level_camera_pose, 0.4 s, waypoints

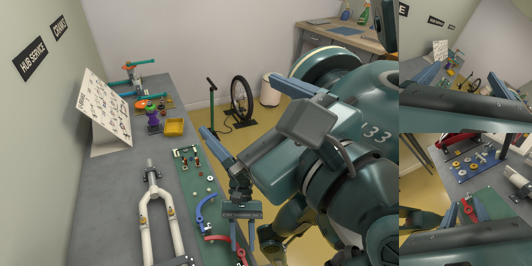R 86 620 258, -3 61 -79, -100 0 4, 38. L 50 160 243, -43 7 90, 82 -38 42, 110. Base. Camera 1518, -3 63 77, 100 5 0
R522655314497561421400500504038 L513540311457507590582462542110 B500500500

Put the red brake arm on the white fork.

R521663315496561421400500506038
